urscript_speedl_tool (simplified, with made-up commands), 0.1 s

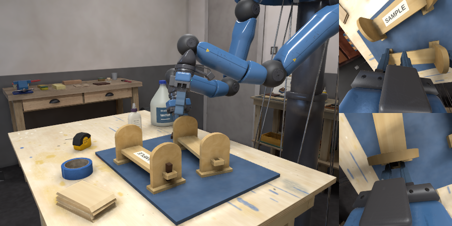R 48 331 1059, 14 91 -38, -94 0 -35, 27. L 30 211 875, -15 95 -28, 9 29 95, 34. Base. Camera 412, 0 24 97, 100 2 0

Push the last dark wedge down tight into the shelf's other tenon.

right: speedl(in_tool([-0.078, 0.003, -0.088, -0.05, -0.14, 0.17]), a=5)
right: rq_move(135)
left: speedl(in_tool([-0.011, 0.003, 0.006, 0.30, 0.24, 0.37]), a=5)
left: rq_move(163)
set_base([0.000, 0.000, 0.00])
